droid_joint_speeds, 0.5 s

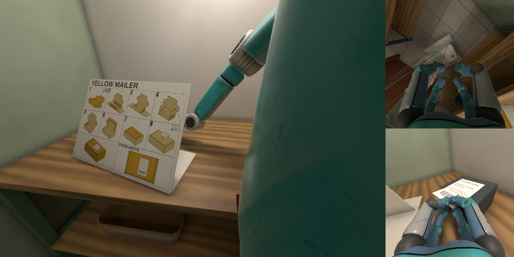R joints 51 71 -103 81 -59 -53 -54, 570 -515 930, 99 -3 -10, -10 -60 -79, 0, tips 0 -6 123, 7 0 122, 0 6 123, -6 0 124. L joints 101 41 -106 108 107 -64 -88, 373 131 987, -14 7 -99, 96 26 -12, 27, tips 0 21 123, 20 0 123, 0 -20 123, -20 0 123. Torso joints 527. Base. Head -60 25. Camera 123 -80 1154, 45 -78 -43, -87 -50 0

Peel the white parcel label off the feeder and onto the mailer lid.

[0.05, 0.13, 0.02, 0.23, 0.08, 0.00, -0.14, 1.00, 0.000, 0.006, -0.003, -0.004, 0.000, -0.003, 0.000, -0.007, -0.007, 0.005, 0.000, -0.006, 0.00, 0.00, 0.00, 0.00, 0.00, 0.00, 0.00, 0.78, 0.000, 0.000, 0.000, 0.000, 0.000, 0.000, 0.000, 0.000, 0.000, 0.000, 0.000, 0.000, 0.000, 0.000, 0.000, 0.000, 0.00, 0.00]
